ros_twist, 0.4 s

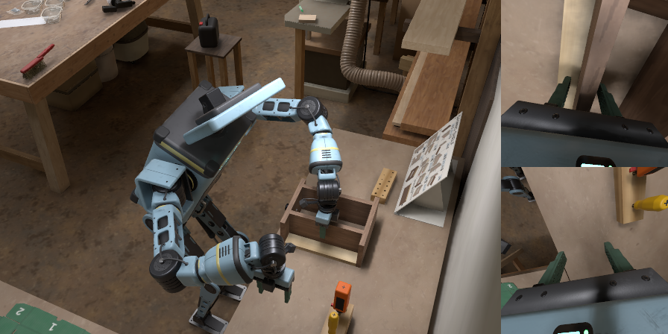R 520 -419 1042, 0 2 -100, 100 0 0, 72. L 538 17 865, 1 0 -100, -3 100 0, 50. Base. Camera 863 -1164 2312, -34 65 -68, 90 42 -5

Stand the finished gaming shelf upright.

right_twist: {linear: {x: 0.000, y: 0.000, z: 0.000}, angular: {x: 0.00, y: 0.00, z: 0.00}}
right_gripper: {position: 0.072}
left_twist: {linear: {x: 0.000, y: -0.001, z: -0.007}, angular: {x: 0.00, y: 0.00, z: 0.00}}
left_gripper: {position: 0.050}
cmd_vel: {linear: {x: 0.000, y: 0.000}, angular: {z: 0.000}}
